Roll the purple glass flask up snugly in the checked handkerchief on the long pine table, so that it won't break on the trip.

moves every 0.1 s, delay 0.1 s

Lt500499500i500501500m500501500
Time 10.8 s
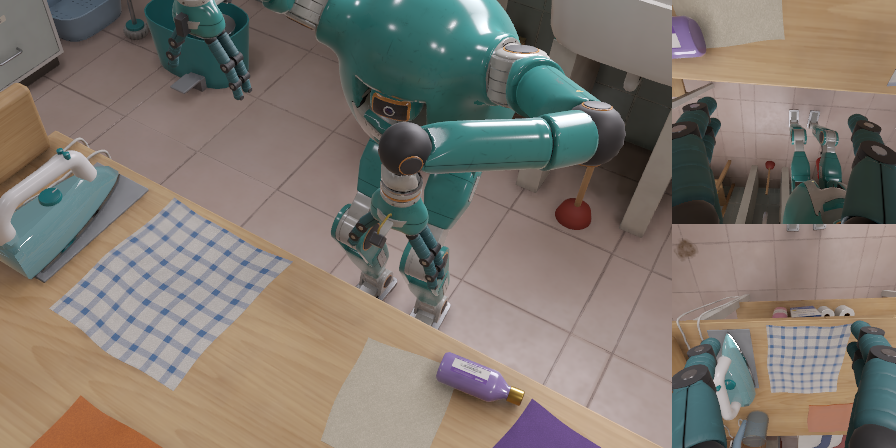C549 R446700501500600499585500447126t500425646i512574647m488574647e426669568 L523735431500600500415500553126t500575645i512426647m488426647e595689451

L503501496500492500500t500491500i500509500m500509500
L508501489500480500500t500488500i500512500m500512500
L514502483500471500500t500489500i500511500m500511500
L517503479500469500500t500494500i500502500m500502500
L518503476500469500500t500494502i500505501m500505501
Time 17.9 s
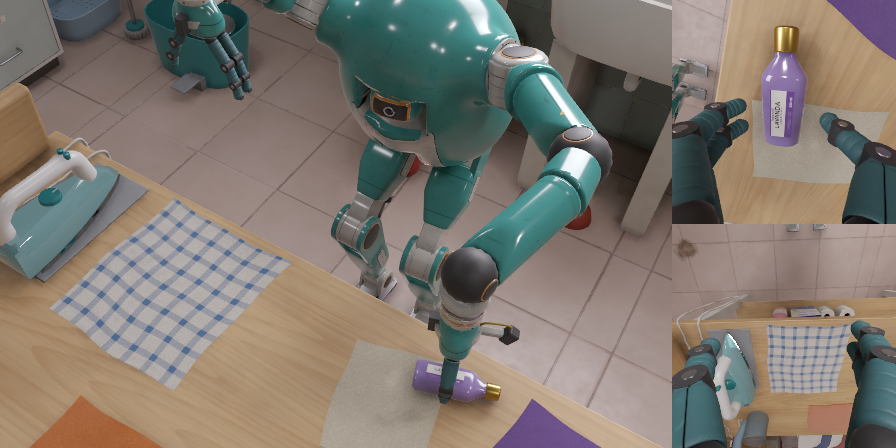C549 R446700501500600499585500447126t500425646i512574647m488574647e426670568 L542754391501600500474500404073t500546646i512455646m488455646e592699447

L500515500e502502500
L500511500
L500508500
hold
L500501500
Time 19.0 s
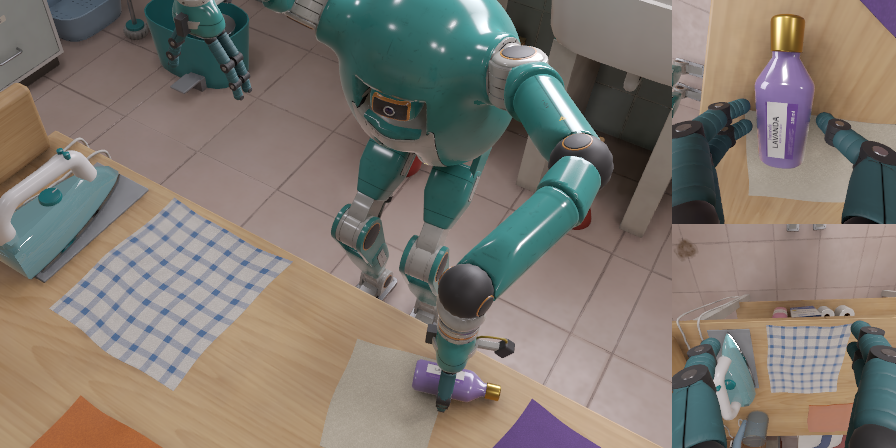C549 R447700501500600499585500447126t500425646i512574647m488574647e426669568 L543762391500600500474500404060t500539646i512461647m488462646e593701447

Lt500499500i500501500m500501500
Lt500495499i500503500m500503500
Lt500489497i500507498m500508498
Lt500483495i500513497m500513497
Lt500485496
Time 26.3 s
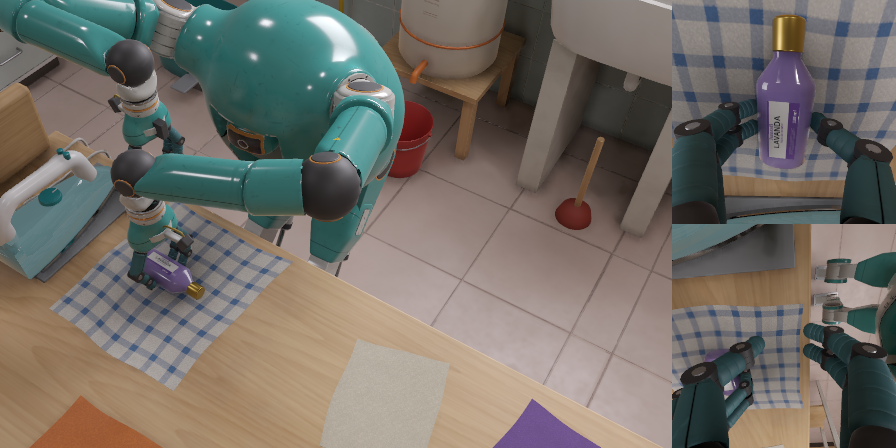C549 R422739483500600500557500582038t500472645i512527647m488527647e359680525 L426757444501600500443500418048t500533645i512468646m488468646e498689425

R505514494 L521481503t500504500i500496500m500496500
R505514494 L536490505t500506500i500494500m500494500
R505514493 L548498506
R505514493 L554503507
R504512494 L550505507
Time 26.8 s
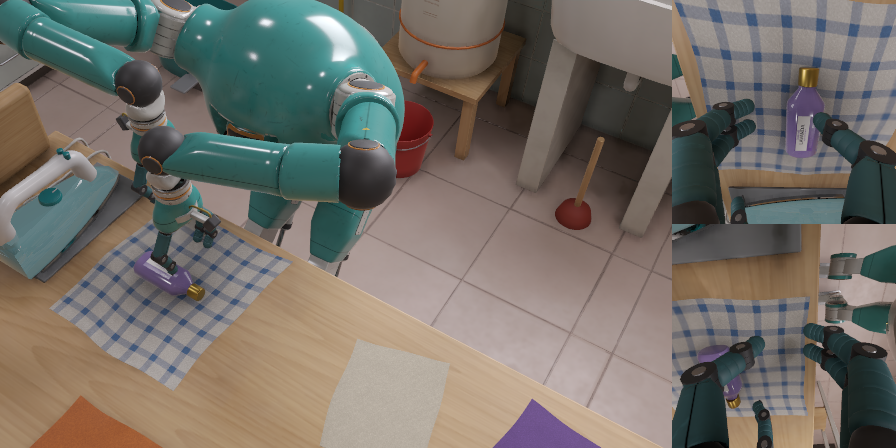C549 R424747480500600500557500582038t500472645i512527647m488527647e361684520 L440749446500600500443500418060t500539645i512462646m488462646e512684425

R502507496 L530503505501500500500
L510501502
hold
hold
R501503501 L507503502t500496500i500504500m500504500
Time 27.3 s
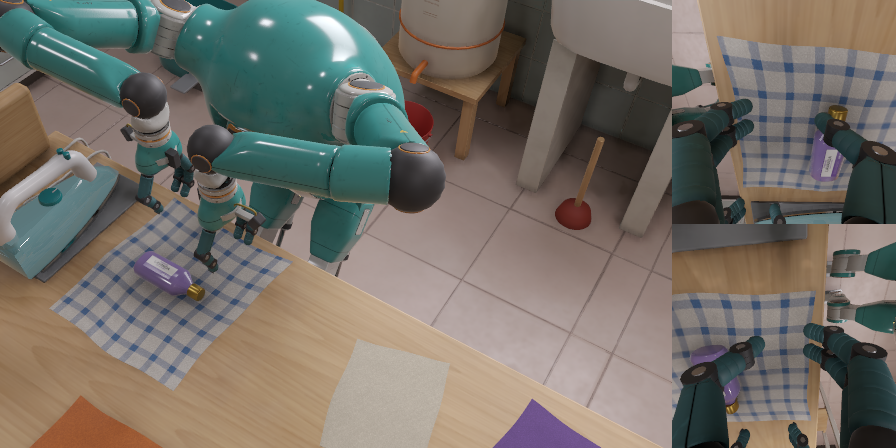C549 R425750478500600500557500582038t500472645i512527647m488527647e362685518 L454750448500600500443500418062t500540645i512461646m488461646e526686426

R501506502 L515506505t500488500i500512500m500512500
R501509502 L517509507t500495500i500503500m500503500
R501511501 L516511507i500502500m500502500e514501503
R501512501 L514512506t500498500i500501500m500501500
R501511501 L511511505t500492498i500506499m500506499
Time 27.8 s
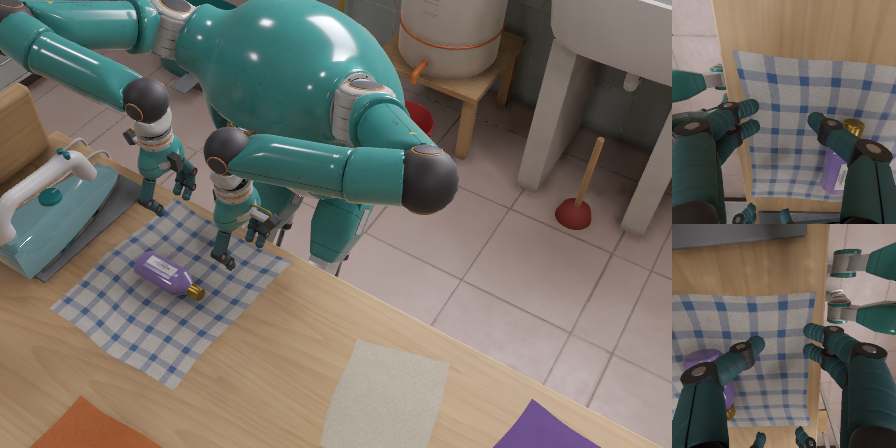C549 R426754479500600500557500582038t500472645i512527647m488527647e362687517 L461754450500600500443500418050t500533645i512467647m488467646e532687427

R500511501500500501500e501501498 L508510503t500497500i500503500m500503500
R500511501 L505510502i500501500m500501500
R500510500500500500500 L502510501t500495500i500504500m500504500
R500509500 L501510500t500499500i500503500m500503500
R500509500 L500510500t500495499i500504500m500504500
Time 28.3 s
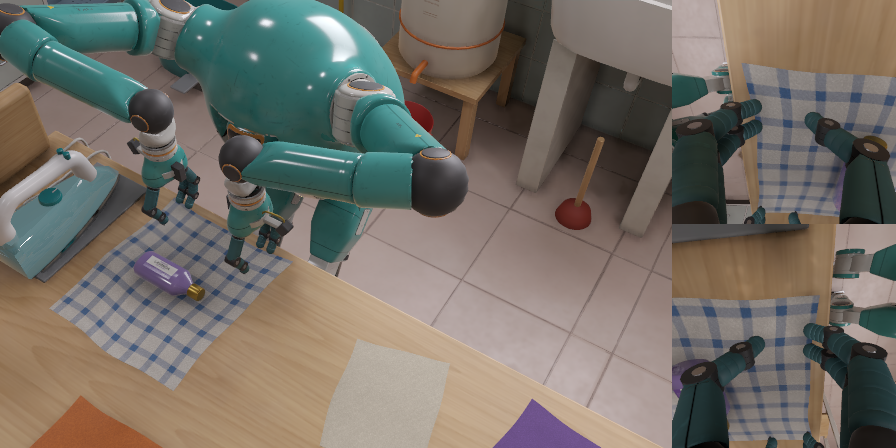C549 R426760479500600500557500582038t500472645i512527647m488527647e362689515 L465760452500600500443500418041t500529645i512471646m488471646e534689427

R500509500 L500509500t500502500i500501500m500500501
R500507500 L500506500
R500504500 L500503500t500502501m500499500
Li500499500
hold
